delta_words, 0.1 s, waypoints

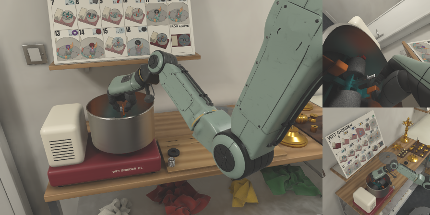R -154 375 789, -13 90 41, -96 -21 16, 0, tips 13 42 147, 23 67 149, 8 54 75, -13 52 68. Base. Camera 562, -1 43 90, 100 3 0

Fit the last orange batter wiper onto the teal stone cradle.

R right 0 ccw 2t511535484i506465482m500500500r500500500 B500500500
